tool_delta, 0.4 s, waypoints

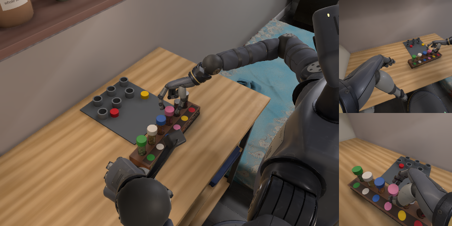R 41 782 796, -21 85 -49, -93 -1 37, 40, tips 14 18 125, 24 74 126, 6 74 126, -10 42 57, -22 41 51. L -23 544 340, 36 86 37, 81 -8 -58, 96, tips 15 12 123, 21 -106 124, 4 -106 125, -13 -107 122, -28 -104 102. Base. Camera 907, 4 71 70, 100 -5 0

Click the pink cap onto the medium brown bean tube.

R514485482500500500520t500491500i500510499m500512500r500498506l501498505 L500500500 B500500500
